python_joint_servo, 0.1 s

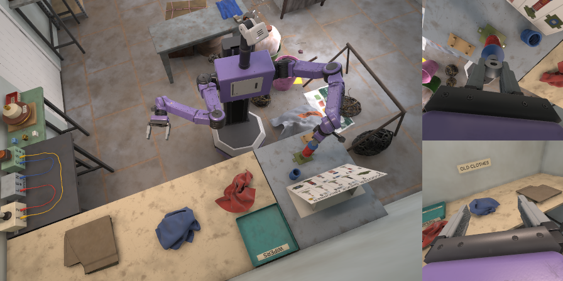R joints 99 -11 -95 136 -75 145 -154, 385 -561 319, 97 -24 -10, -24 -97 4, 94. L joints 128 44 62 79 77 117 22, 559 286 259, 0 0 -100, 52 -85 0, 31. Torso joints 679. Base. Camera 995 -277 1488, -41 0 -91, 17 98 -8
right.servo_j([1.727, -0.185, -1.663, 2.375, -1.313, 2.528, -2.679])
right.gripper.move(0.094)
left.servo_j([2.237, 0.764, 1.082, 1.379, 1.341, 2.042, 0.381])
left.gripper.move(0.031)
torso.move(0.679)
base.move(0.000, 0.000, 0.000)

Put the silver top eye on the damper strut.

right.servo_j([1.727, -0.185, -1.663, 2.375, -1.314, 2.528, -2.680])
left.servo_j([2.216, 0.779, 1.086, 1.402, 1.340, 2.014, 0.406])
left.gripper.move(0.000)
